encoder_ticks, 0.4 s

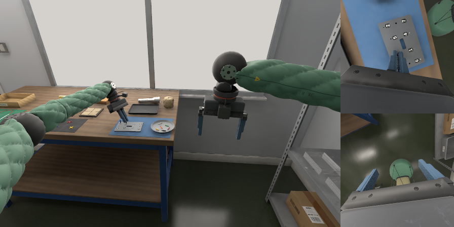R joints 96 36 -82 118 -81 98 -98, 640 -50 230, 0 0 -100, 0 -100 0, 110. L joints 81 40 -81 47 112 -95 -105, 974 447 31, -19 -47 -86, -93 38 0, 4. Torso joints 616. Camera 157 18 551, 86 17 -47, 19 -98 0
3142,2463,1119,3388,1132,3165,937,110,2966,2506,1128,2585,3321,966,854,4,616

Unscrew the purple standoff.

3142,2462,1119,3388,1132,3166,938,110,2960,2580,1116,2712,3335,1127,1130,0,616
